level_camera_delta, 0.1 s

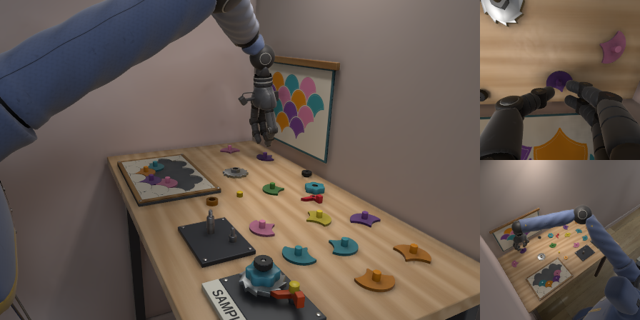R 89 324 1202, 8 99 9, -37 -6 93, 18, tips 0 -21 176, 15 20 178, -15 20 178. Base. Camera 395, 1 32 95, 100 -2 0

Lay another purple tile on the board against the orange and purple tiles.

R509509504501500499499t500501500i500500500m500500500 B500500500
